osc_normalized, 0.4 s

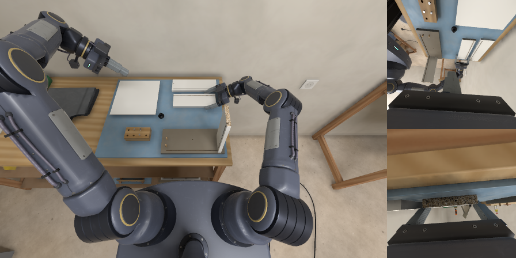R 648 -74 25, -1 86 -50, -100 -1 0, 104. L 541 263 313, 0 -71 -71, 100 0 0, 0. Base. Head 0 60. Camera 41 1 746, 50 0 -87, 0 -100 0

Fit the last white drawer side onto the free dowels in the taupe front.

[0.003, -0.005, 0.000, 0.000, -0.011, 0.001, -0.16, 0.000, 0.000, 0.000, 0.000, 0.000, 0.000, 1.00, 0.000, 0.000, 0.000, 0.000, 0.000]
